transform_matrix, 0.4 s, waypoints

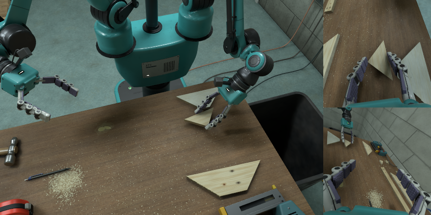R 448 -372 240, 63 71 -30, 77 -54 34, 116. L 481 52 39, 10 -63 -77, -99 -15 0, 60. Camera 907 -233 803, -55 16 -82, 28 96 0
right matrix: -0.081 0.773 0.630 0.448 0.450 -0.535 0.715 -0.372 0.889 0.341 -0.305 0.240; gripper: 0.116
left matrix: 0.118 -0.988 0.099 0.481 -0.761 -0.154 -0.630 0.052 0.638 -0.001 -0.770 0.039; gripper: 0.060

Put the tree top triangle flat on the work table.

right matrix: -0.082 0.772 0.630 0.448 0.451 -0.535 0.714 -0.372 0.889 0.343 -0.305 0.240
left matrix: 0.118 -0.988 0.101 0.481 -0.760 -0.155 -0.631 0.052 0.639 -0.003 -0.769 0.064; gripper: 0.050
